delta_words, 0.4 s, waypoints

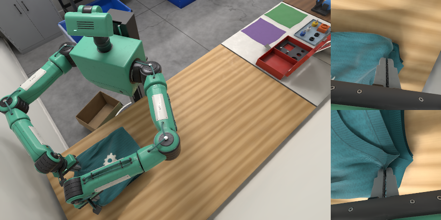R -524 999 260, 15 98 13, -75 20 -63, 3. L -375 937 112, -1 100 0, -78 -1 -63, 2. Base. Camera 1900, -6 86 51, 100 7 0

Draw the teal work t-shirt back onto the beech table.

R left 9 down 3 near 8 tipaway 0 open 15 L close 1 B500500500
